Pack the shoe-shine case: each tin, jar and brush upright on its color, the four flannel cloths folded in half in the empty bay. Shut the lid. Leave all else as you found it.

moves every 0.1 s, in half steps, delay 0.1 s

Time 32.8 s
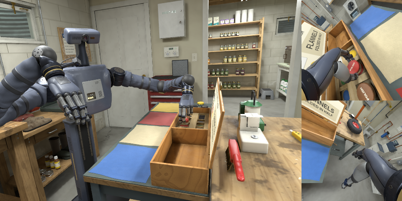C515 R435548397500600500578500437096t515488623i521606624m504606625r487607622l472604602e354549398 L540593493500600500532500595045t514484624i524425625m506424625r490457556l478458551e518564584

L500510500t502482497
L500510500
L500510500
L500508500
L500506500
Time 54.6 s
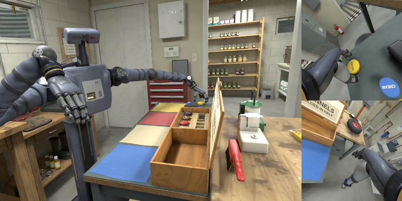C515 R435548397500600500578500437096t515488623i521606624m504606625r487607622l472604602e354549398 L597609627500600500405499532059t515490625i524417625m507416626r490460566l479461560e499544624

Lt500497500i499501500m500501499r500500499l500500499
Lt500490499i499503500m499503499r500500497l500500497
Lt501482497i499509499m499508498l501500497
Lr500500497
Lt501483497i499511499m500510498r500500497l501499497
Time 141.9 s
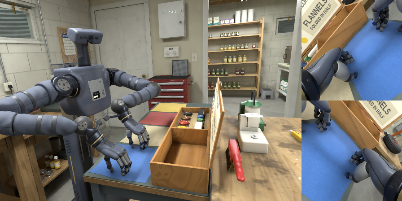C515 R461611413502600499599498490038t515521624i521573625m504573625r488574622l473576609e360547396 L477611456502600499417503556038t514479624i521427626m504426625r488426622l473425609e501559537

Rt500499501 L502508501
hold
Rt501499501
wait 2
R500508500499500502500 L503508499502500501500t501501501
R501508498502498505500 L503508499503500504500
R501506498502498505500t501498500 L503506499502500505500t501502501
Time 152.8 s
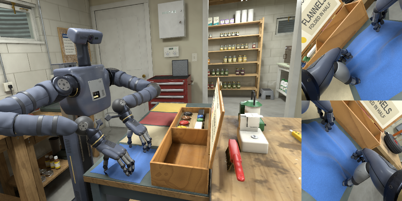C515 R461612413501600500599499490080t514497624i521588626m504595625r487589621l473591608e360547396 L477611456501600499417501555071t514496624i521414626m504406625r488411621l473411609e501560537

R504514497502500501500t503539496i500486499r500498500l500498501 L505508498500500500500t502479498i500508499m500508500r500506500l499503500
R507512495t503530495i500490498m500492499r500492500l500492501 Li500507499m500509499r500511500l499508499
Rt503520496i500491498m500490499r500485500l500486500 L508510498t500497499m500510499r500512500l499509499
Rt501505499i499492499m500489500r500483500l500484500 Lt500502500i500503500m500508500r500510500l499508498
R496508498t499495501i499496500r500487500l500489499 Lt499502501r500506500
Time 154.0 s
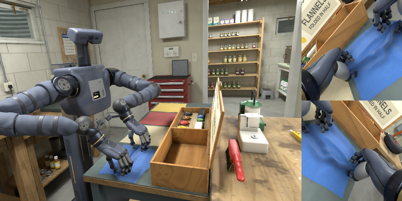C515 R462611413502600500599498490028t516529623i521569625m504575626r487566622l473568609e361548396 L478611455501600499417501555036t516476624i521428625m504421625r488430621l472428609e502560538

R494504499t499483502i500514501m500508500r500513501l500515501 L499502502t499514501i500488501m500494500r500487501l500489501
R494496499t500478501i500519500m500513500r501518501l499522500 L499494502t499519501i500484501m500490500r500483500l501483499
R496488500t500479501i500516500m500514500r501514500l500516499 L499484502t499518500i500487500m500490500l501488499
R500478500t500485499m500508499r500512499l501508499 L499476502t500511499r500492499l501494499
R500472500t500495499r500508499l501504499 L499474502t500504499m500498500
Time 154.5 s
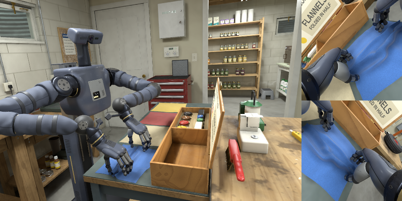C515 R461610413501600500599499490064t515508625i521586626m504587626r488582623l472588610e360547396 L478610455500600499417501555065t515493625i521413626m504412625r488414622l473412609e502559538

R496474503498500499500t500500499 L497476501l500498499
R495480504497498496500t500502500 L493480501499502497500t500499500
R493488505498498495500 L486486501498504492500
R488496505498498492500 L482494504498504490500
R488502505496496491500 L484502505498504490500l500499500
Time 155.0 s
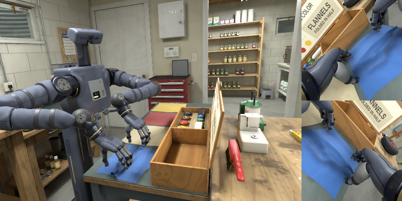C515 R460604414504600499599496491070t515504624i521589626m504590625r488590622l472591608e357541396 L476604456504600498418504557070t515496624i521411626m504410625r488411621l473409608e502556536

R491508504497496494500 L486508504498504490500e494512494
R493516505 L492518502498502495500e490526497
R495524504501498498500 L495524502e490532502
R499524502 L497524501e493530505
R500520500 L500520500e493528505
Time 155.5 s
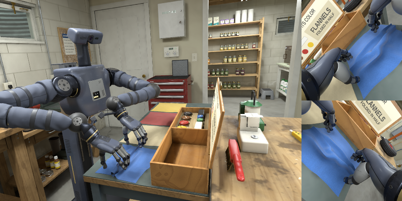C515 R458607415508600497599491493070t515504624i521589626m504590625r488590622l472591608e356539397 L473607457509600497419509558070t515496624i521411626m504410625r488411621l472408608e500561536

R500516500 L500516500e493526505
R500510500 L500510500e494520503
Le496512503
L502502501
hold
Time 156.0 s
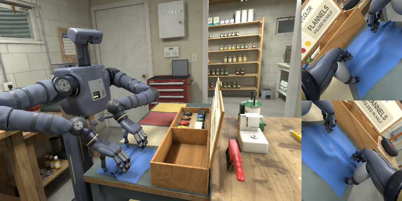C515 R458611415509600497599491494070t514504624i521589626m504590625r488590622l472591608e356540397 L473610456509600497419509558070t515496624i521411626m504410625r488411621l472408608e498567537

Rt501500501
hold
R500506500 L500504500
hold
Lt499500501
R499506497t502499500
L500506500
Lt499501500
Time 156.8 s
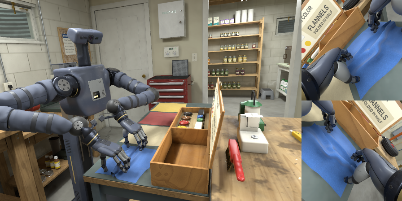C515 R458610415508600497599492494070t514505625i521589626m504590625r488590622l472591608e356540397 L473610457509600497419509558070t515495625i521411626m504410625r488411621l472408608e498567537

hold
Rt502499500
hold
Rt502498499 Lt499501499
R500504500498502499500t502493499i500505499m500505500r500506500l500505498 Lt499508499i500494500m500495500r500494500l500495498
R500504500496500495500t502483498i500514499m500513500r500514500l500509496 L500504500498500495500t499518498i500489500m500486500r500485500l500489495
R499502502496500491500t502479497i500511500m500514500r500511500l500509496 L500502500498500492500t499521497i500487499m500486500
R494504503498500492500t502479496r500509500l500507496 L494504503498500492500t499521495r500491500
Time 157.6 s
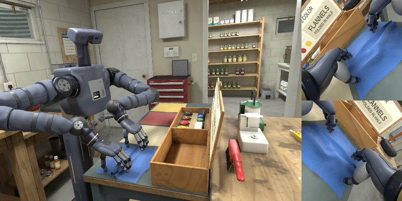C515 R459610415511599495599488494089t515497624i521601625m504601625r488601622l472599605e356539397 L474610456511599496419511558091t515505625i521400626m504399626r487398622l472399604e498566536

R488506505499500493500t502482495i500503500 L489504503498500492500t500516494i500496499
R486506506498500495500t503489496 L485504503497502494500
R483506507498500495500t503494497 L483504502497502494500
R483506507499502493500t503498499 L486502501497500494500t503503499
R483506507499502493500t506499500 L485502503498500495500t503500500
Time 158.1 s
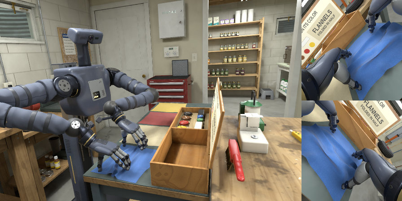C515 R456610416516598493598484494096t515487621i521602625m504604625r488605622l473600605e354536397 L472610457516598494420517558096t513517620i521396625m504396625r487395622l472397603e497567535

R485510508t505499500 L485504503t504499500
R485512508501500498500t506497499 L483506502499500497500t505499500
R482512508t508494498 L483508502t504500500
R482510508t507492497 L483508502t502502499
R480510507t505490497 L480508503t507504499
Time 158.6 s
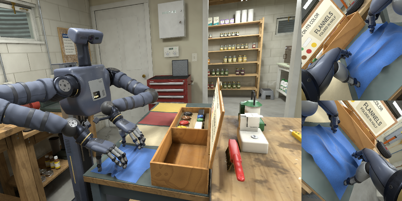C515 R453610418518598492598482495091t511497624i521602625m504604625r488605622l473600605e353531398 L469610458518598494420518558096t511508623i521396625m504396625r487395622l472397603e496567534

R479510509t506489497 L478508504t503505498
R480510507t504489497 L479506505t508508498
R481512506 L479508505t503509497
R484510505t507487497 L485508503t508510497
R487510502 L486508501t508511497
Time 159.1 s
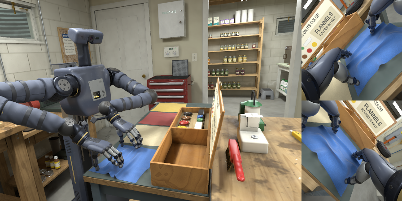C515 R449610419518598492598482495087t510501624i521602625m504604625r488605622l473600605e350528400 L466610459518598494420518558093t510504623i521396625m504396625r487395622l472397603e495568532

Lt508512497
Rt506488498 Lt507512497
R495510502t508488498
Rt507489498 Lt507512496
hold
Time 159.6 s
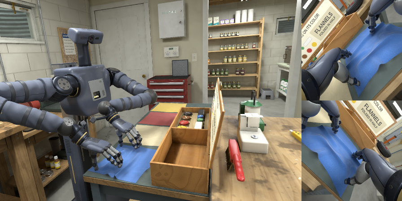C515 R449610420518598492598482495087t510501624i521602625m504604625r488605622l473600605e350528400 L465610459518598494420518558096t511507623i521396625m504396625r487395622l472397603e495568532

Rt508490498
Rt508491499 Lt502509497
Lt505508497
Rt508492499
Rt509492499 Lt502507498
Lt505507498
Rt509492500 Lt504507498
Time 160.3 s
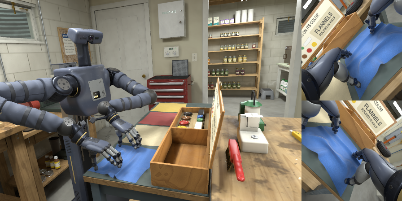C515 R448610420518598492598482495087t511502624i521602625m504604625r488605622l473600604e349528400 L465610459518598494420518558096t512510622i521396625m504396625r487395622l472397603e494569532

Lt502507498
Rt508492500 Lt505507498
Rt508492499 Lt503507498
Rt508491499
Lt504506498
Rt508492499
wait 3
Lt505507498
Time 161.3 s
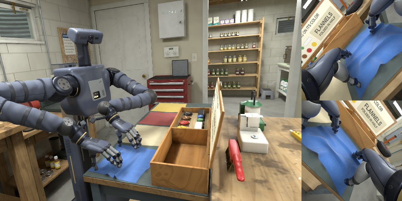C515 R448610420517598492598482495087t511502624i521602625m504604625r488605622l473601604e350528400 L465610459518598494420518558096t513510623i521396625m504396625r487395622l472397603e494569532

Lt504506498
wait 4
Lt503506498
Rl499502499 Lt504506498
Lt505506498
Lt504506498
Rt509492500 Lt505506498
Lt504506498
Lt505506498
Lt504506498
Lt505506498
Lt503506498
Lt505506498
Lt504506498
Lt505506498
Lt503506498
Rt510492499 Lt505506498
Lt503506498
Rt510492500 Lt505506498
Rt509492500 Lt504506498
Lt505506498
Lt503506498
Lt505506498
Rt509491499 Lt503506498
hold
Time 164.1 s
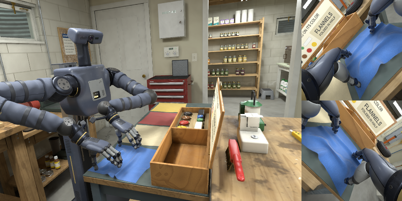C515 R448609420517598492598482495086t511502624i521602625m504604625r488605622l472602603e350528400 L465610459518598494420518558096t513510623i521396625m504396625r487395622l472397603e494569532

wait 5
Lt503505499
hold
Lt505506498
Lt506506498
Lt507506498
Lt505506498
Lt504505498
Lt505506498
hold
Lt503505499
Lt504505498
Lt505505498
Lt506506498
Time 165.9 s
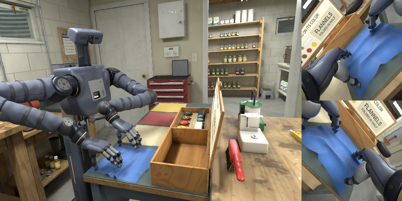C515 R448609420517598492598482495087t511502624i521602625m504604625r488605622l472602603e350528400 L465610459518598494420518558096t513510623i521396625m504396625r487395622l472397603e494569532

Lt504505499
Lt505506499
hold
hold
Lt504505498
Lt505505498
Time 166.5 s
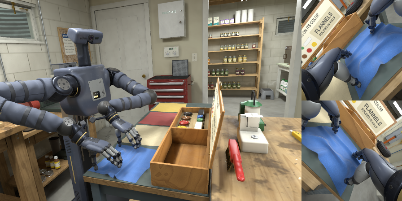C515 R448609420517598492598482495087t511502624i521602625m504604625r488605622l472602603e350528400 L465610459518598494420518558096t513510623i521396625m504396625r487395622l472397603e494569532

hold
Lt505506498
hold
Lt504506498
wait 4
Lt504507497
Lt504508497
Lt504510496
Lt504509497
hold
Lt504508497
Lt504507497
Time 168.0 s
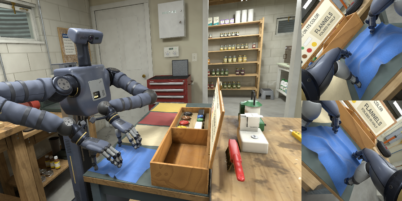C515 R448609420517598492598482495087t511502624i521602625m504604625r488605622l472602603e350528400 L465610459518598494420518558096t514510623i521396625m504396625r487395622l472397603e494569532

Rt508491499
Lt504506497
hold
Lt504506498
Lt504506498
Lt504505498
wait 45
R498508499t505505502i500496500m500493500r500495500l500495502 L496504500t502496500i500508501m500505500r500505500l500504502
R498502499t505511501i500490500m500487500r500489500l500490505 L496498500t501489501i500515501m500512500r500512500l500509504e495514502
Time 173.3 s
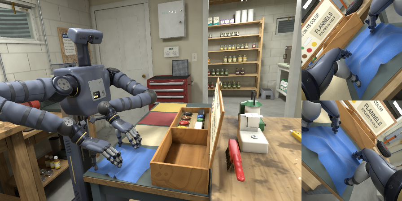C515 R448609420517598492598482495085t511502624i521601626m504603625r488604622l472601604e349528400 L465610459518598494420518558096t514508623i521398625m504397625r487396622l472398604e494569532

R498494499t504510500m500487500r500489500l500490505 L496490500t501489502e494518503
R503486499t504507499i500494498m500487500r500489500l500488503e491498504 L500482500i500510500m500512500r500511500l500506503e495510502
R505476498t501500499i500493499m500488500r500489500l500493502 L504476500i500510500m500512500r500512500l500509502
R508474498t500501500i500490500m500495500r500489500l500494500 L508476498500500500500t500499498i500504500m500511500r500511500l500510502
R511482492503502504500t500501500i500494500m500495500r500496500 L514482496500500504500t500493499i500504500m500505500r500505500
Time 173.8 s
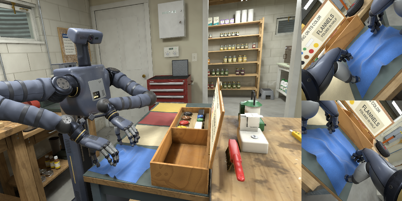C515 R448606419518598493598481494060t515511624i521588625m504584625r488587622l472586610e348527401 L465606459518598494420519558066t515496625i521416626m504414626r488414622l472411609e494571533

R516492486504504509500i500495500m500498500r500497500 L519492494502500508500t500501500i500500499m499500500r500502500e514484508
R522500485504506509500t500505500i500499500 L523498492504500509500t500492500i500507499m500503499r500501500e515484510
R525502484504506509500t500500501i500498500 L524502493502500510500t500498500i500501500m500501500e511492513
R525502484504506509500t500499500 L523502492502500510500
R523502483504506509500 L522502493502500508500t500499499i500499500m500500501
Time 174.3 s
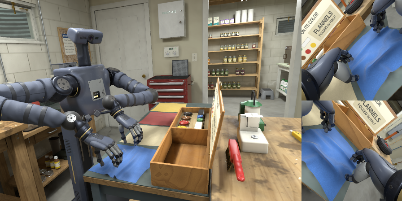C515 R454605415509599496599490489053t515513625i521582625m504582625r488582622l472584609e352532398 L471604457510599496419510558056t515490625i521419625m504419625r488418622l472416609e497567535

R520504484505504507500 L522504493502500508500t500488499i500506500m500504500e509494509
R518508487505504507500 L519508494503500511500t500498500i501500500m500500499e510490510
R514516491 L516516495i500498500m500499499e507496508
R507524495501500503500 L510524498m500498500
R501524498 L504526500
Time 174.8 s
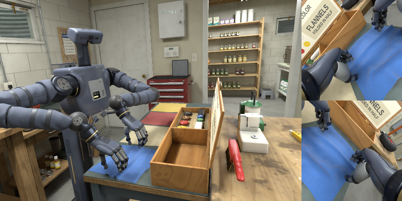C515 R458608412504600500599496486054t515512624i521581625m504582625r488582622l472584609e356540397 L475608455504600498419504558053t515487625i521419625m504419625r488418622l472416609e499567538

R500520500 L500522500
R500516500 L500516500
R502512501 L500510500
hold
hold
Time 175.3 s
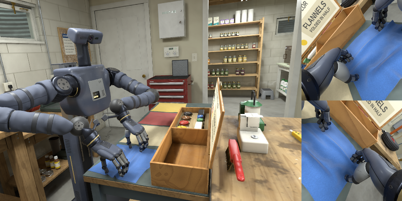C515 R458611412503600500599497486055t514512624i521581625m504582625r488582622l472584609e357542396 L475611455504600498419504558054t515488624i521419625m504419625r488418622l472416609e498569538

R500506500 L500504500
hold
hold
Rt501501501
L500506500
R500508500t502501501
L500508500
Rt502501500
R500508500 Lt500501500
hold
Rt503501500
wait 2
Rt501505500i500495500m500495500r500495500l500494500 Lt500495500i500505500m500505500r500505500l500505500
L503508499
Ri500495500m500495500r500495500l500494500 Li500505500m500505500r500505500l500505500
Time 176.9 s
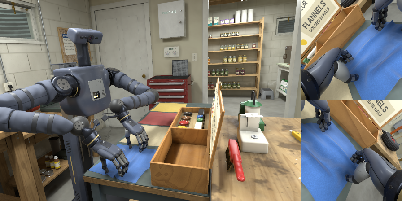C515 R458611412503600500599497486050t514513624i520578625m504578625r488579622l472579609e357542396 L475611455503600498419504558049t514487624i521422625m504423625r488422622l472420609e498569538

R501506498t501505500i501495500m500495500r500494500l500494500 L505506498i500505500m500505500r500505500l500505500
Ri501495500l500494500 L508508498i500505500m500505500r500505500l500505500
R503508499t501505500i500495500m500496500r500494499l500494500 L508508498t501500500i500505500m500505500r500505500l500505500
Ri500495500m500496500r500494499l501494500 L507506499i500505500m500505500r500505500l500505500
Rt501506500i500495500m500496500r500494500l501495500 Li500505500m500505500r500505500l500505500
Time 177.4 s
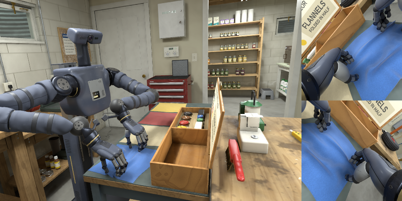C515 R458611412503600500599497486042t514514624i521571625m504572625r488571621l472570609e357542396 L475611455503600498419504558044t515488624i521429625m504430625r488429622l472427609e498569538

Ri500495500m500496500l500495500 L505508498t500498500i500505500m500505500r500506500l500505500
Rt501502500i500495500m500496500r500496500l500495500 Li500505500m500505500r500506500l500505500
Ri500495500m500496500r500495500l500495500 Li500505500m500505500r500506500l501505500
Ri500495500m500496500r500495500l500495500 Li500505500m500505500r500506500l501505500
Ri500495500m500496500r500495500l500495500 Li500505500m500505500r500506500l500505500
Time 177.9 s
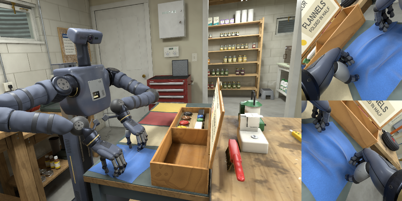C515 R458611412503600500599497486036t514513624i521563625m504565625r488563622l472562609e357542396 L476611455503600498419504558037t515489624i521437625m504438625r488438622l473435609e498569538

Ri500495500m500496500r500495500l500495500 Li500505500m500505500r500506500l500505500
Ri500495500m500496500r500495500l500495500 Li500505500m500505500r500506500l500505500
Ri500494500m500495500r500495500l500495500 Li500505500m500505500r500506500l500505500
R501508498i500494500m500495500r500495500l500495500 Li500505500m500505500r500506500l500505500
Ri500493500m500495500r500495500l500495500 Li500506500m500505500r500506500l500505500
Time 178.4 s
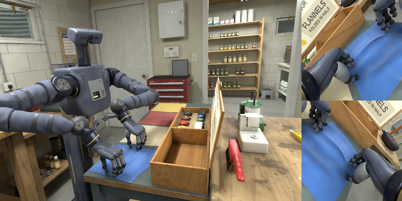C515 R458611412503600500599497486030t514513624i521556626m504559625r488556622l472555609e357542396 L476611455503600498419504558030t515489624i521445626m504445626r488447622l472443609e498569538

Ri500493499m500495500r500495500l500495500 Li500506500m500505500r500506499l500505500
Ri500491498m500495500r500495500l501496500 Li500506499m500505500l500506500
Rm500495500r500495500 Li500506498m500506499l500505500
Rm500494500r500496500 Lt501478498i500507497m500504498r500501500
Rt501514499i499497499m500498499 Lt502464493i499512495m500507496
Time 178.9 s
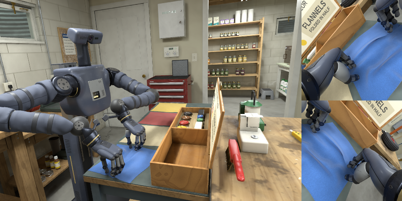C515 R458611412504600499599496486022t514513625i521547625m504554626r488548622l473549609e357542396 L476611455503600498419504558021t515489624i521454624m504452625r488453621l472450609e498569538

Rt502529495i498491496m500494497 Lt503454487i498516492m501508495
Rt504539489i498484492m501490495 Lt503464487i498514492m501509496
Rt504538487i498484492m501488495 Lt503468488i497513493
Rm501489496 Lt503468487i498514492
Rt504523490m500493498
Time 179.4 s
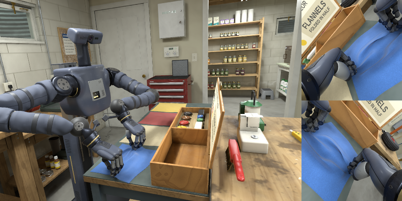C515 R458612412504600500599496486000t514538621i520543623m505545622r488547622l473549609e357542396 L476611455503600498419504558000t516470623i521456623m505459622r487453621l472451609e498569538

Rt505524490m500494498 Lt503467487
Rt505525489m499493497
hold
Rm498494497 Lt503468486
L504506502
R500500500 L504502502
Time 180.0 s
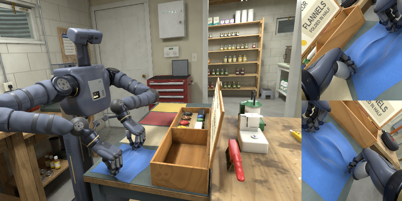C515 R458612412504600499599496486000t514538622i521544623m507544623r488547622l473549609e357542396 L476611454504600498419504558000t516468624i521454624m504458622r487453621l472451609e498569538

R500494500 L504498502
R502490501 L502492501
R502484501 L500486500
R500478500m498493496 L500480500
R500476500 L499476502
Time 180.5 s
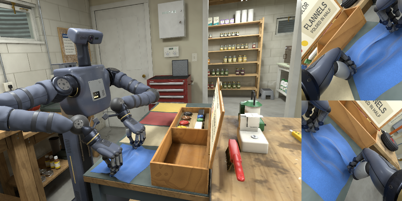C515 R458608412504600500599496486000t514539622i521544624m507544624r488547622l473549609e357540397 L476608455504600498419504558000t516468624i521454624m504458623r487453621l472451609e499568538

R500476500t505525488 L499476502
R500480500 L500480500e505484496
R500490500i498485492m499495496r500502500l500501500
Ri498488493m499497497r500504500l500504500
L500500500
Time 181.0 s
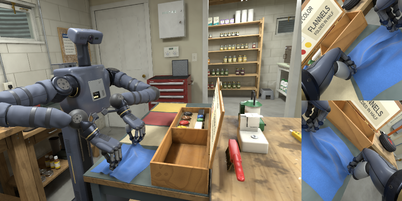C515 R458604412504600500599496486000t514539621i521545624m506545624r488548622l473550609e356539397 L476604455504600498419504558000t516468624i521454624m504458623r487453621l472451609e499565537

R500500500t504522490i498488493
Rt503516492i499490495m499498498r499502500l499502500
R499500502t502503497i500502499m499508501r499508500l499508501
R496500503t500486502i499518502m499518503r499517501l499515501
R494502503t499476504i498527503m499526502r500520500l500518500
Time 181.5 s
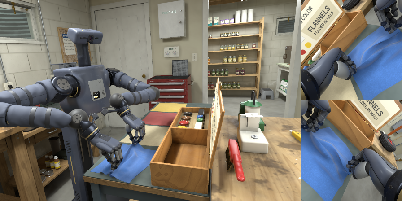C515 R458604412504600500599496486000t515541620i524551624m504554625r487558622l472560610e356538397 L476604455504600498419504558000t516468624i521454624m504458623r487453621l472451609e499565537

R493502505m499519501r501512499l500511500
R493502505i499514501m499511500r501508499l501508499
R493502505i498505500l501505499
R494504506t501499500
R495506504499500497500i499500499m501500499l500502500
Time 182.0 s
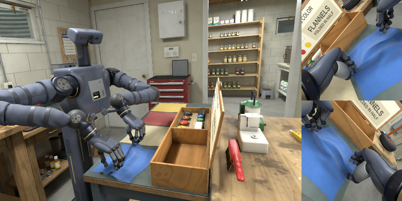C515 R456605413504600500599496486040t514519624i521574626m503574626r488573621l473575609e355537397 L476604455504600498419504558000t516468624i521454624m504458623r487453621l472451609e499565537

R496510503
R497510501500500500500t500501500
R500510500t500501501
R500510500
R500512500
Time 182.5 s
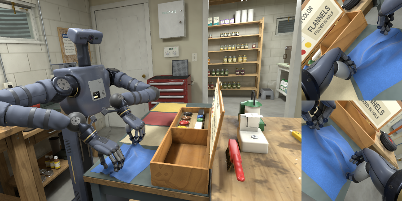C515 R455607414504600500599496486039t515520624i521574626m504573625r488574621l472576609e355537397 L476604455504600498419504558000t516468624i521454624m504458623r487453621l472451609e499565537

R500510500
R499508502
R501506503
R502504501
R500502500
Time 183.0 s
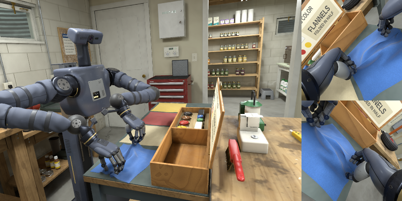C515 R456610414504600500599496486038t515520625i521574626m504573625r488574621l472576609e355538397 L476604455504600498419504558000t516468624i521454624m504458623r487453621l472451609e499565537

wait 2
R500500500
R500502500
R500504500
R500504500
R500504500
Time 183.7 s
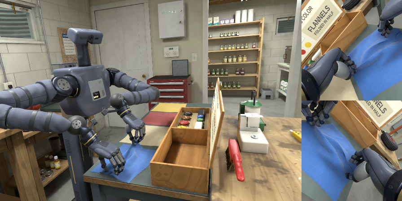C515 R455611414504600500599496486038t515520625i521574626m504573625r488574621l472576609e355538397 L476604455504600498419504558000t516468624i521454624m504458623r487453621l472451609e499565537

R500506500
R502506501
R500506500
R500506500
Rt501501500
hold
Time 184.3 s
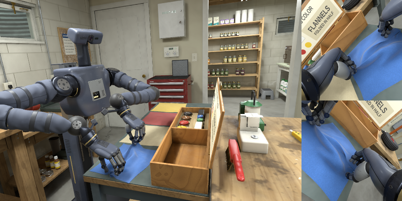C515 R455611414504600500599496486038t514520624i521574626m504573625r488574621l472576609e356539397 L476604455504600498419504558000t516468624i521454624m504458623r487453621l472451609e499565537

Rt501503500i500497500m500498500r500498500l500498500
Rt501506500i500495500m500496500r500495500l500495500
Ri500495500m500496500
Ri500494500m500496500r500495500l500495500
Rt501501500i500494500m500496500r500495500l500495500
Ri500494500m500496501r500495500l500495500
Ri500494499m500495500r500495500l500495500
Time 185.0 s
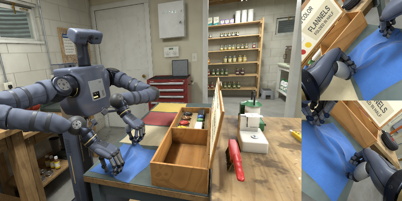C515 R455611414504600500599496486030t514521625i521565626m504567625r488566621l472568609e356539397 L476604455504600498419504558000t516468624i521454624m504458623r487453621l472451609e499565537

R501504498i500494500m500495500r500495500l500495500
Ri500495500m500494500r500495500l500495500
Ri500496500m500495500r500495500l500495500
R500506500i500494500m500494500r500495500l500494500
Rm500494500r500495500l501494500
